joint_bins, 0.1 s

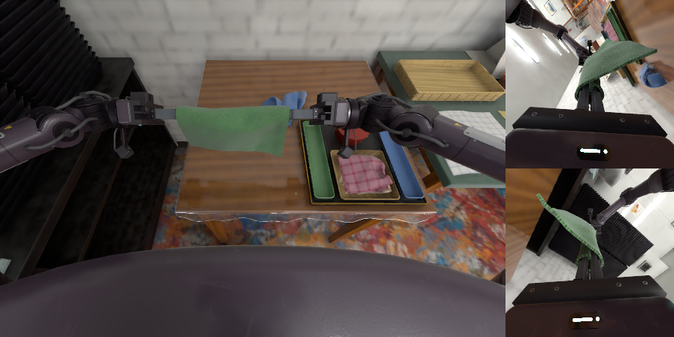R joints 64 70 -81 112 -5 48 116, 452 -70 921, 0 100 0, -67 1 74, 3. L joints 66 78 -85 107 -3 61 117, 453 151 921, -1 -100 0, 66 0 -75, 3. Torso joints 558. Base. Head 0 60. Camera 121 0 1252, 50 0 -87, 0 -100 0

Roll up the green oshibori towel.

125 128 130 127 127 128 141 9 125 128 130 128 127 128 141 9 128 128 128 128 128 128
